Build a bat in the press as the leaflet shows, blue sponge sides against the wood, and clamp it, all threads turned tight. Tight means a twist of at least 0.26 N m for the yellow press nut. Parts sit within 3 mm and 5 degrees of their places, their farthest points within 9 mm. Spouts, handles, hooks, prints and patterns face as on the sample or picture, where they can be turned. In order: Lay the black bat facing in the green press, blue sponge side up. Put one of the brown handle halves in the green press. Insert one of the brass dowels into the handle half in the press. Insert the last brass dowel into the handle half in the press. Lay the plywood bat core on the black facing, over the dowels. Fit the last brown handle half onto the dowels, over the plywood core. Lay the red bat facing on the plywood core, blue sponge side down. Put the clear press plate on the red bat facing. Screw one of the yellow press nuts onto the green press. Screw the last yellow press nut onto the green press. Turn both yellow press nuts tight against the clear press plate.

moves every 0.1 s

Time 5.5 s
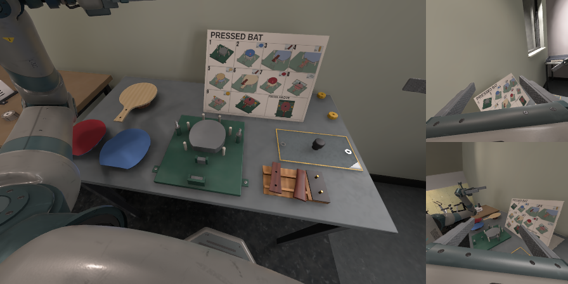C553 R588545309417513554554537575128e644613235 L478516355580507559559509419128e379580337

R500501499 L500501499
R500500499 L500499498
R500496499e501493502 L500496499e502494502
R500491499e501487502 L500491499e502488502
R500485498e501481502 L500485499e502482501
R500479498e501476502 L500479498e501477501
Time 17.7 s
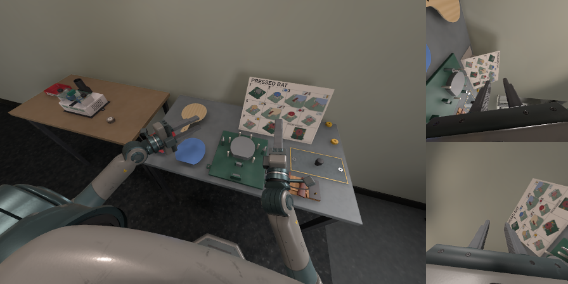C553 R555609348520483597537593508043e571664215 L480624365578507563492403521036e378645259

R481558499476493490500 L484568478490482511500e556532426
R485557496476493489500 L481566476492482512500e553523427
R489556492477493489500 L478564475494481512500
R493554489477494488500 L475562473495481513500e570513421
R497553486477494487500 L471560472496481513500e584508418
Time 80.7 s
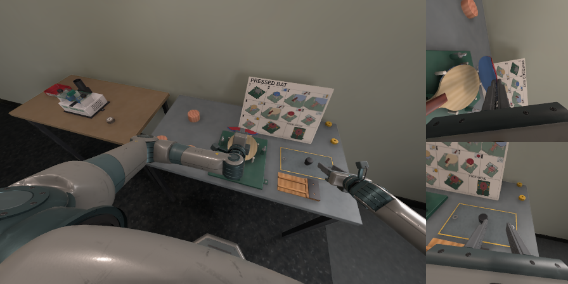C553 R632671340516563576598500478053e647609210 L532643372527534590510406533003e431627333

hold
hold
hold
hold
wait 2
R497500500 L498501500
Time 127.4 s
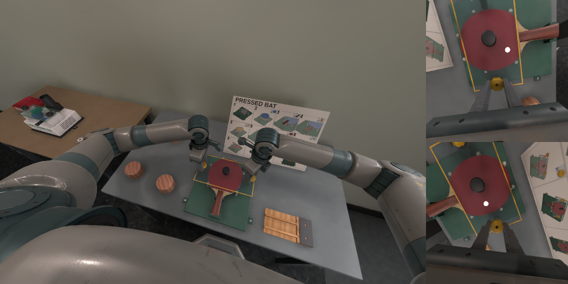C553 R539671324500600500575500567035e615606289 L483672341500600500469500405035e399616331

R500508499
hold
hold
hold
R500503499500523500507 L499502499500500500507
R500503499500546500500 L499502499500504500500
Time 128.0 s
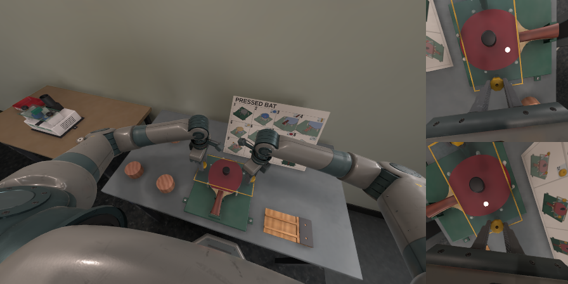C553 R539672324500600500577500564035e615607289 L483672341500600500469500405035e400616331

R500503499500566499500 L499502499500522500500
R500503499500573500500 L499502500500544500500
R500503499500576500500e488529486 L499502500500561500500
R500503499500577500500 L499502500500570500500
R500503499500577500500 L499502500500573500500e498474515
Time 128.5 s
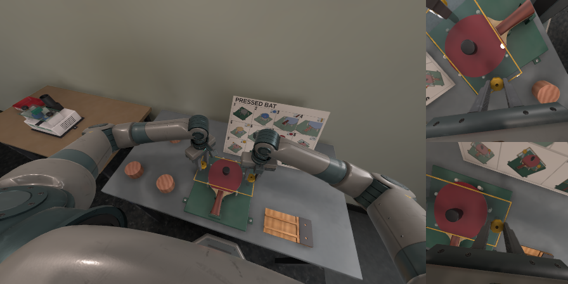C553 R539672324500600500597500477035e612617284 L483672341500600500424500434035e399612334

R499503499500577500500 L499502500500574500500
R499503499500577500500 L499502500500574500500
R499503499500577500500 L499502500500574500500
R499503499500577500500e476532484 L499502500500574500500
R499503499500577500500 L500502500500574500500
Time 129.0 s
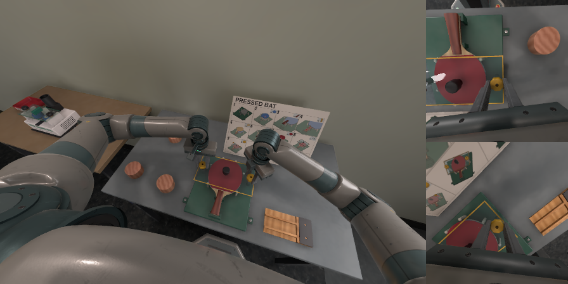C553 R539672324500600500530500405035e605628278 L483672341500600500404500528035e398604339

R499503499500577500500e476527486 L500502500500574500500e502477512
R499502499500577500500e483517492 L500502500500574500500
R499502500500577500500e491507497 L500502500500574500500
R499502500500577500500e496502500 L500502500500574500500
R499502500500577500500e498500502 L500502500500573500500
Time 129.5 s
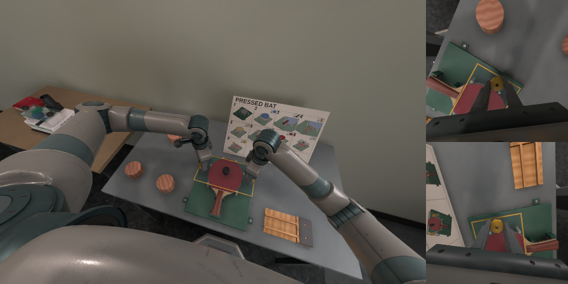C553 R539672324500600500433500425035e600636274 L483672341500600500471500596035e399596343

R499502500500578500500e499499502 L500502500500573500500
R499502500500578500500e499499502 L500502499500573500500
R499502500500577500500e499498502 L500501499500574500500
R499502500500577500500e499498502 L500501499500574500500
R500502500500577500500e500498503 L500501499500574500500
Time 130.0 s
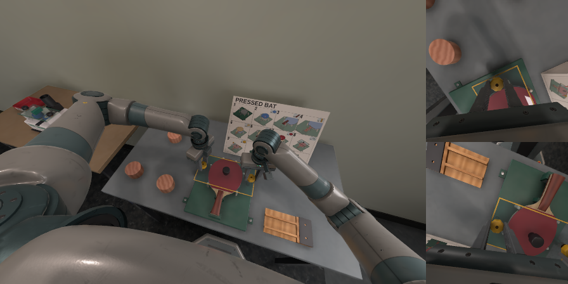C553 R539672324500600500402500519035e599636273 L483672341500600500565500576035e400588346

R500502500500577499500e500499503 L500501499500573500500
R500502500500577499500e500499503 L500501499500573500500
R500502500500577499500e499499502 L500501499500573500500
R500502500500577499500e499498502 L500501499500574500500
R500502500500577499500e500498502 L500501499500574500500
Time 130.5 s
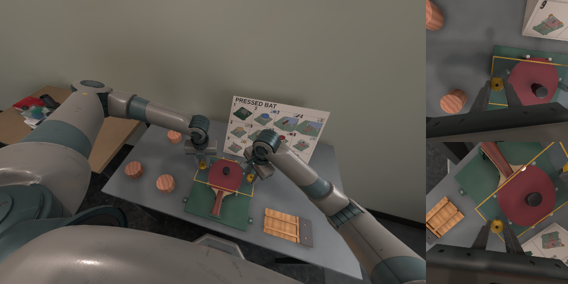C553 R539672324500600500466500594035e599636273 L483672341500600500599500488035e402581349

R500502500500574499500e500498503 L499501499500574500500
R500502500500554499500 L499501499500573500500
R500502500500532500500 L499501499500573500500
L499501499500573500500
L499501499500570500500
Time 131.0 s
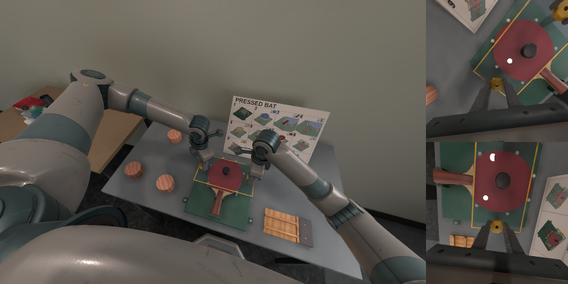C553 R538672324500600500533500595035e599636273 L483672341500600500544500410035e405575351

L499501499500552500500
hold
hold
hold
hold
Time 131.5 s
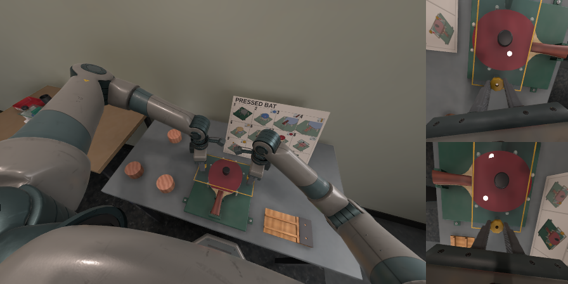C553 R538672324500600500534500594035e599636273 L483672341500600500499500400035e406572352

hold
R500502499500500499510 L499501500500500500510
hold
R500501499
L500500499
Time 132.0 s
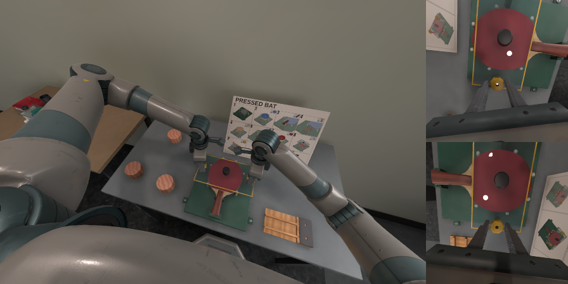C553 R539672324501600500534500594045e599636273 L483672341500600500499500400045e406572352

R500500500500488500500e511486509 L500500499500488500500
R500500500500468501500e530463522 L500500499500467500500
R500501500500447500500e540445531 L500501499500447500500
R501501499500435500500e540438533 L500501499501434500500
R501501498499430500500 L500501499501430500500
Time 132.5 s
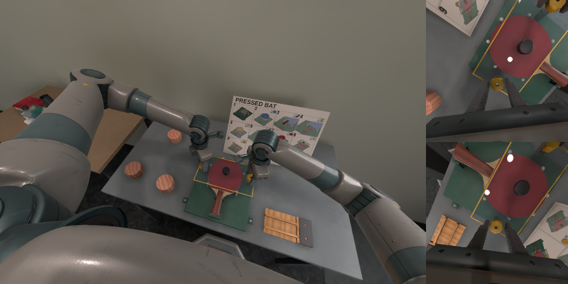C553 R538672324501600501481500598045e608624280 L483672341500600500551500414045e405575351

R501500498499428501500 L500500499501428500500
R501500498498428501500e515465517 L500500499500428500500e494514495
R500500498499428501500 L500500499500428500500
R500501499499428500500 L500501499500428500500
R500501499499428500500 L499501499501427500500
